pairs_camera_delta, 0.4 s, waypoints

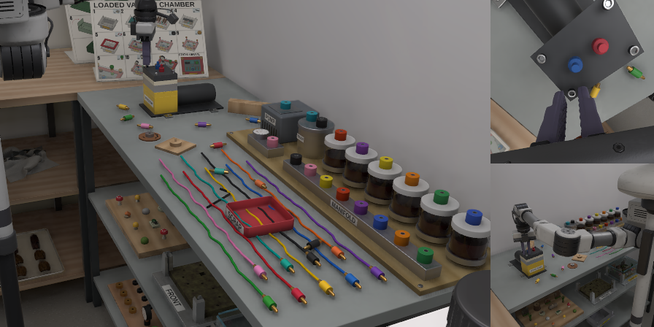R -301 -316 1945, -4 91 42, 4 42 -91, 16. Base. Camera 680, 5 -91 -41

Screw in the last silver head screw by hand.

position x=+21 y=-7 z=-19 rotation rx=+1.0 ry=-19.8 rz=-8.9 | base forward=+0 left=+0 turn_left=+0.0
